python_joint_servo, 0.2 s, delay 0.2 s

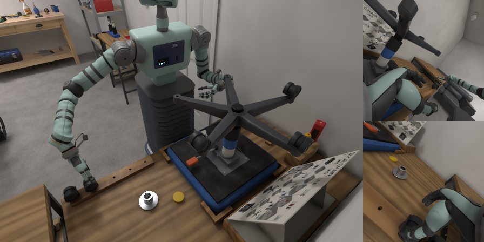R joints -4 66 4 77 108 -54 -15, 404 -572 124, -1 13 -99, 100 8 1, 65, tips 12 1 104, 18 78 105, 4 78 105. L joints -12 15 2 127 124 -89 43, 269 101 268, -42 -90 -9, -91 42 0, 50, tips 12 -8 105, 18 -71 105, 3 -70 105. Torso joints 238. Base. Camera 1055 -439 839, -68 36 -64, 49 87 -3
right.servo_j([-0.065, 1.150, 0.074, 1.342, 1.878, -0.945, -0.266])
right.gripper.move(0.065)
right.move_thumb(0.012, 0.001, 0.104)
right.move_index(0.018, 0.078, 0.105)
right.move_middle(0.004, 0.078, 0.105)
left.servo_j([-0.205, 0.268, 0.029, 2.223, 2.159, -1.557, 0.749])
left.gripper.move(0.050)
left.move_thumb(0.012, -0.008, 0.105)
left.move_index(0.018, -0.071, 0.105)
left.move_middle(0.003, -0.070, 0.105)
torso.move(0.238)
base.move(0.000, 0.000, 0.000)

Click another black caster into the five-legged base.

right.servo_j([-0.068, 1.132, 0.087, 1.307, 1.903, -0.955, -0.314])
right.move_thumb(0.013, 0.001, 0.104)
left.move_thumb(0.013, -0.008, 0.105)
left.move_index(0.018, -0.071, 0.106)
